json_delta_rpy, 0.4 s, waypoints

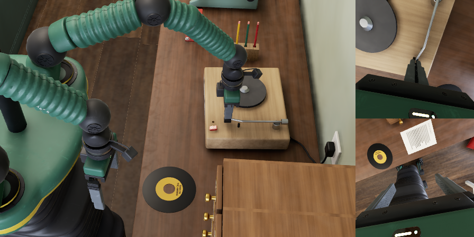R 306 -109 339, 0 0 -100, 0 -100 0, 110. L 562 361 122, 0 0 -100, 20 -98 0, 4. Camera 613 -745 1417, -13 63 -77, 98 20 0

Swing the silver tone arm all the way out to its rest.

{"right": {"position": {"x": -0.2, "y": -0.1, "z": 0.0}, "rotation": {"roll": 0.1, "pitch": -0.1, "yaw": 0.0}}, "left": {"position": {"x": 0.9, "y": -3.3, "z": 0.1}, "rotation": {"roll": -0.1, "pitch": 0.1, "yaw": 0.0}, "grip": 0.20}}
